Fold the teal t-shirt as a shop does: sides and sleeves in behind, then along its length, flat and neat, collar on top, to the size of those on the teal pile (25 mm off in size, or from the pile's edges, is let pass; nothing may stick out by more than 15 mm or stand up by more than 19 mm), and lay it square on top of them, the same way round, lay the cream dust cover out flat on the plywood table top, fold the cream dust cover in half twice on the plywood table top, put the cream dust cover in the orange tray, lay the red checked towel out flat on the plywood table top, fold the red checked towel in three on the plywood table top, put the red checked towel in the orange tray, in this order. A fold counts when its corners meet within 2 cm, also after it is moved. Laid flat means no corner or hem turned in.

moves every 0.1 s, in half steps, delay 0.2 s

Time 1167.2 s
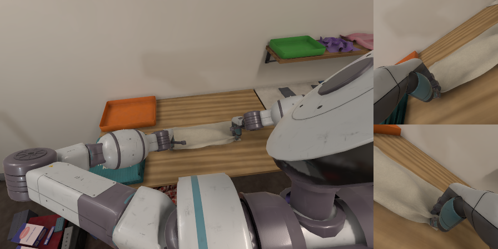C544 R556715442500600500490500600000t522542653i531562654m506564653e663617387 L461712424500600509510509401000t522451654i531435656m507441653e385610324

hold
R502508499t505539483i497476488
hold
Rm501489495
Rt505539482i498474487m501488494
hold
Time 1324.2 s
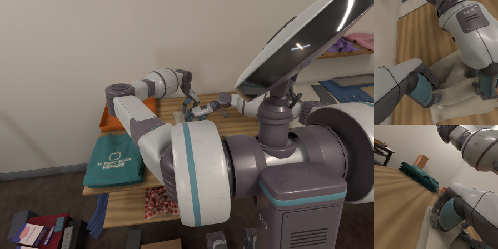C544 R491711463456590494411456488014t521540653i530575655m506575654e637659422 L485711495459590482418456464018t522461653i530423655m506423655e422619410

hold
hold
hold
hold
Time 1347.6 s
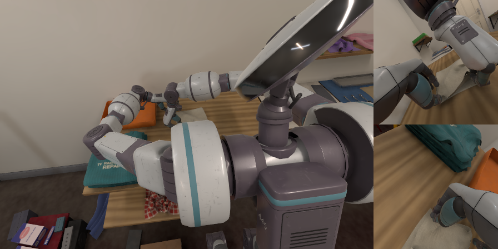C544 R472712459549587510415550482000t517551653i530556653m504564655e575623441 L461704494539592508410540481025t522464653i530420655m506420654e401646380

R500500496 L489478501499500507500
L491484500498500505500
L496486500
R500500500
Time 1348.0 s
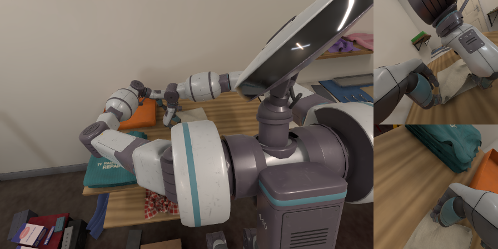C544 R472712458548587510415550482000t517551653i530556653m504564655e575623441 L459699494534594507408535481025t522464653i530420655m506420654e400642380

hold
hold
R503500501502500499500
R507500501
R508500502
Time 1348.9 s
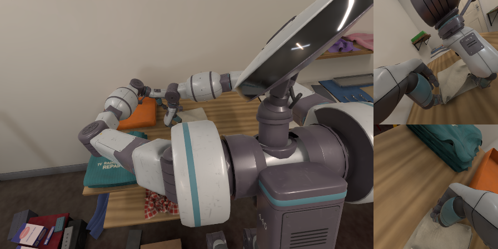C544 R474712459549587511415550483000t517551653i530556653m504564655e576623441 L459698494534594507408534481025t522464653i530420655m506420654e400641381

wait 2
Rt509533485i499483492m503489494
R500498500t507514493i500499498m502500497
Rt505492500i500515502m501512499
R497498499t504483501i501522501m500515500
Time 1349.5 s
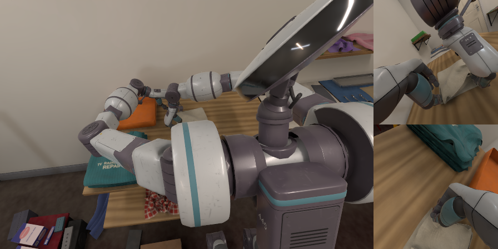C544 R474712458549587511415550482000t517552652i530558653m505565655e576623441 L459698494534594507408534481025t522464653i530420655m506420654e400641381

R497498499t505482502m501515501
R497498499499500498500t502489501i500512501m500508501
R500498500t500497500m500502500
R500498500m500499500
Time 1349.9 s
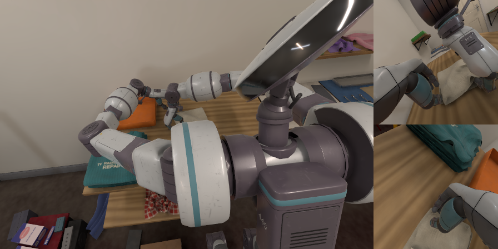C544 R473711458549586511415550482024t522535653i530579654m506582655e576623441 L459698494534594507408534481025t522464653i530420655m506420654e400641381

R500498500
hold
hold
R496496500499500503500
R493490499
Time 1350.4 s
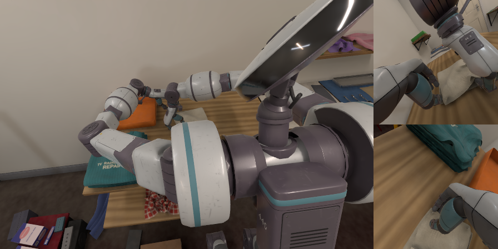C544 R473711458550586510416551482025t521535653i530580655m506581655e576622441 L459698494534594507408534481025t522464653i530420655m506420654e400641381

R490484499498500505500e502490503
R487480498499500507500
R487474498499500510500
R488470500497500511500
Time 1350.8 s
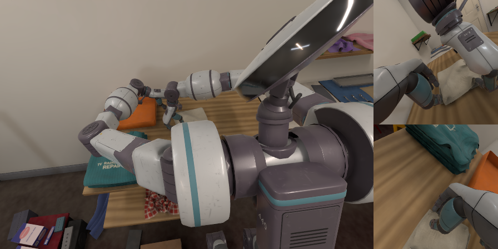C544 R471708458546588510414547482025t521535653i530580655m506581655e576621442 L459698494534594507408534481025t522464653i530420655m506420654e399642380

R494470501497502511500
R497470499497502511500 L500500500
R503470498499504514500
R505468497498508517500
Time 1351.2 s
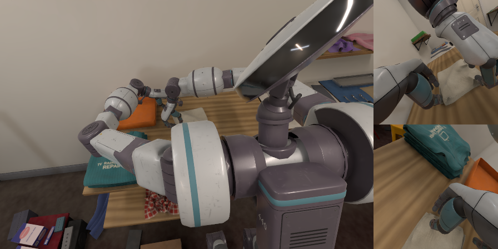C544 R469702458540591508410540482025t521535653i530580655m506581655e580620443 L459698494534594507408534481025t522464653i530420655m506420654e399642380

R511470496496510518500e553496505
R515470494496508518500
R516472496497508515500
R516478496496508514500 L500502500
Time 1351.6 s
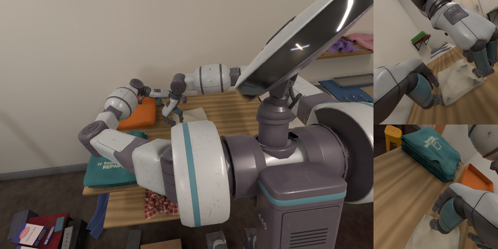C544 R470696457529596505405529486025t521535653i530580655m506581655e590619444 L459698494534594507408535481025t522464653i530420655m506420654e400641380

R513482495497506511500
R510488497498504508500
R506494499
hold
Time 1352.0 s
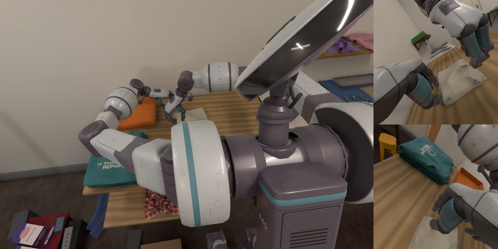C544 R473692456521598502403521490025t521535653i530580655m506581655e598620444 L459698494534594507408534481025t522464653i530420655m506420654e400641381

hold
hold
R505504502501500502500t500497500i500503500m500503500 L504500500499500503500
R512508505499500503500 L506500499498500505500
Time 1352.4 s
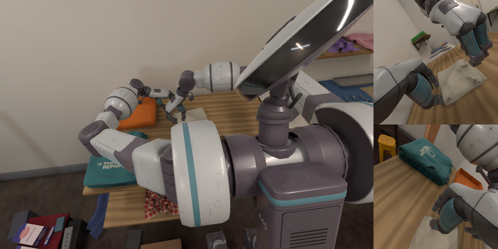C544 R473692456521598502403521491025t521535653i530580655m506581655e599620444 L459698494534594507408534481025t522464653i530420655m506420654e400641381

R521512509498500505500t500498500m500502500 L511500499499500507500
R525516511498500505500 L513502499499500510500e497488504
R527522512499500507500 L517504497499500510500e498484508
R530524513499500507500 L519506496498500513500
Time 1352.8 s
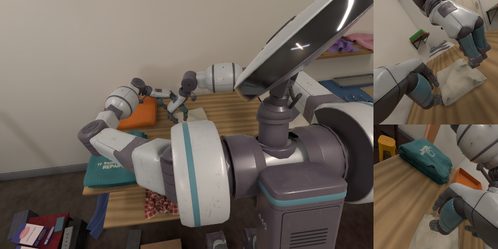C544 R477694458518598501402518491030t521533653i530583655m506583655e604623443 L461699494529595506407530480025t522464653i530420655m506420654e399640381

R530524513500500509500 L517510497498500513500
R528526509500498509500e537520493 L518512499498500513500
R524528510499498510500e535520492 L516516500496500514500
R521530509498500508500 L516516500496500514500
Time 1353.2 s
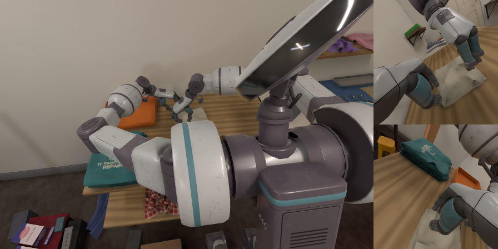C544 R482699460512599502401512490030t521533653i530583655m506583655e611627441 L464700493521598505404521480024t522464653i530420655m506420654e400638383

R517530506498500508500 L514514501499502514500
R515530503499500507500 L513518499499502514500
R514530504500500509500 L512524500496500514500
R512530500499500507500 L512528500496500514500
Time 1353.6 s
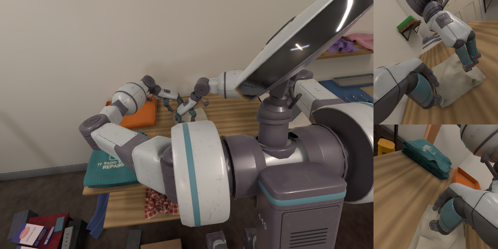C544 R486705462506600500401506490030t521533653i530583655m506583655e617632439 L466704493511599503403511480024t522464653i530420655m506420654e401636385

R510530501499500507500 L510530501498500513500
R507528501 L508528502499500510500
R504522500500500504500 L505526502498500508500e510500510
R500514500 L504518500498500505500e507496508
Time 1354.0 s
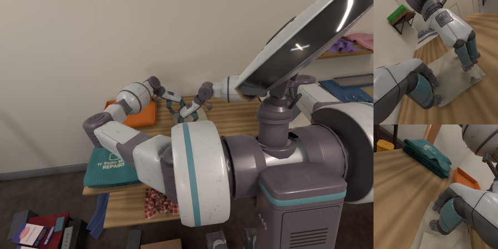C544 R488711462501600500401501490030t521533653i530583655m506583655e620638437 L468710493502600501402502480024t522464653i530420655m506420654e404637388

R500508500 L503508501
hold
L500502500
hold
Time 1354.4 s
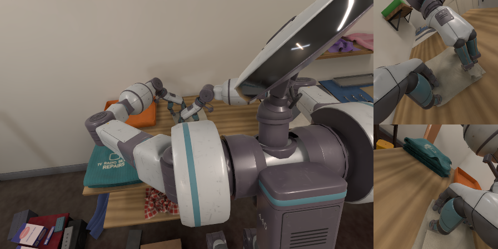C544 R488713462500600500401500490030t521533653i530583655m506583655e621639436 L469712493500600500402500480024t522464653i530420655m506420654e405636390

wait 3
R500502500
R500504500
hold
R500504500
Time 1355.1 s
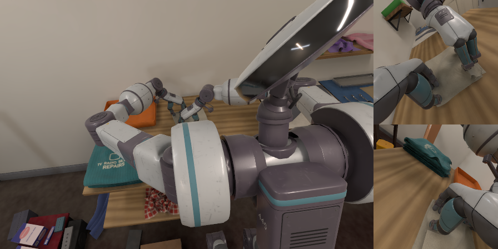C544 R488713462500600500401500490030t521533653i530583655m506583655e621639436 L469712493500600500402500480024t522464653i530420655m506420654e405637389

R500504500
R500506500
hold
R500504500
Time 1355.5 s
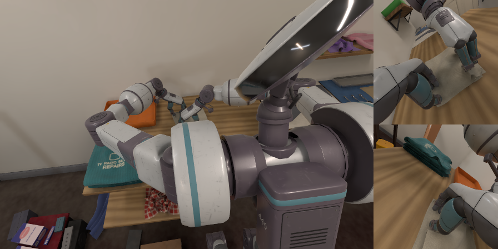C544 R488714462500600500401500490030t521533653i530583655m506583655e621640436 L469712493500600500402500480024t522464653i530420655m506420654e405636389

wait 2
R500504500500500500500
Ri500501500
L500502500
hold
Ri500501500
R500504500 L500502500
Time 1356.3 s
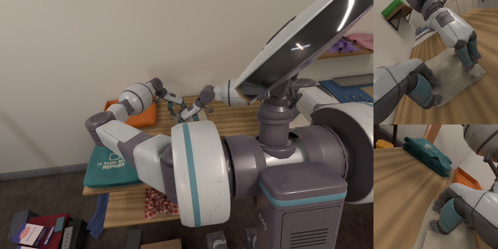C544 R487714462500600500401500490030t521533653i530583655m506583655e621640436 L469713493500600500402500480024t522464653i530420655m506420654e405637389

hold
hold
Rt501500500 L498502501
hold
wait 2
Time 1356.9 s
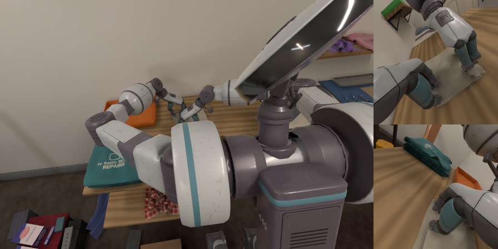C544 R487714462500600500401500490030t521533653i530583654m506583655e621640436 L468713493500600500402500480024t522464653i530420655m506420654e405637389

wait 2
L501502502
hold
Ri500502500
L500502504
L501502506
Ri500501501 L502502508
R500504500 L501502506
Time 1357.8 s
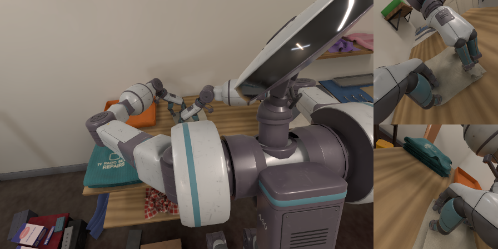C544 R487714462500600500401500490030t521533653i530583654m506583655e621640436 L469713494500600500402500480024t522464653i530420655m506420654e405637390

L501502506
L501504506
R500506500 L502504508
L502502508m500500501
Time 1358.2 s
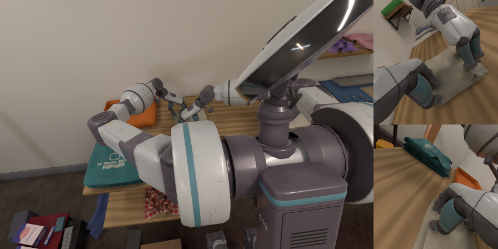C544 R487714462500600500401500490030t522533653i530583655m506583655e621640436 L469714495500600500402500480024t522464653i530420655m506420654e406637391

L502502508
L502504508
L502502508
R502504499
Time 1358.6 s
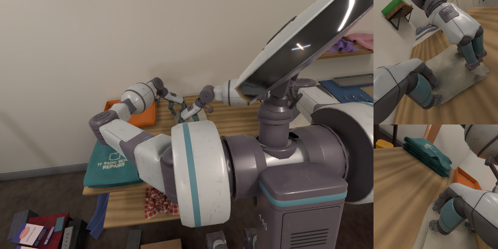C544 R487714462500600500401500490030t522533653i530583655m506583655e621640436 L470714497500600500402500480024t522464653i530420655m506420655e408638392

Rt500501501
Ri500502501
hold
Ri500502500 Lm500500499
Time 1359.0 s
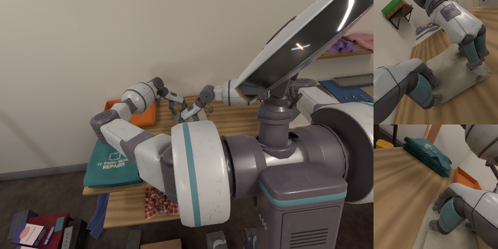C544 R488714462500600500401500490029t521533654i530583655m506583655e621640436 L470714497500600500402500480024t522464653i530420655m506420655e408638393

Rt500500499 L500498500
L501494502
Rt500499499 L501486502
L500478500
L500472500500498500500
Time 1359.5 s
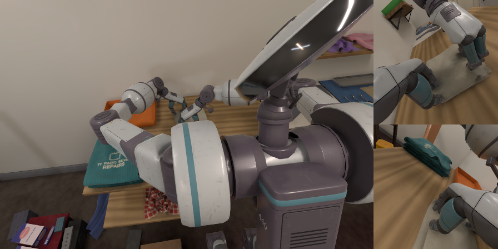C544 R488714462500600500401500490029t521533653i530584655m506583655e621640436 L470713497500600500402500480024t522464653i530420655m506420654e408637393

L500470500
Ri500501500 L498470501500494500500
L494470501502490499500
L490470503501488497500
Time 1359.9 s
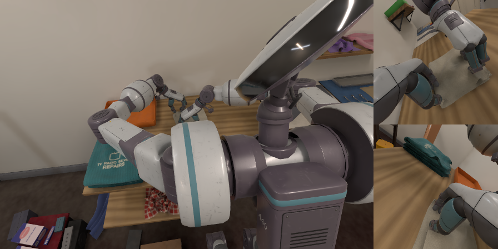C544 R488714462500600500401500490030t521533653i530584654m506583655e621640436 L470707497500600500402500479024t522464653i530420655m506420654e406635392

L485470502500488496500
Ri501501501 L481472504501488497500e483482486
L477474504501486497500
R500506500t500500501 L473474506501486497500
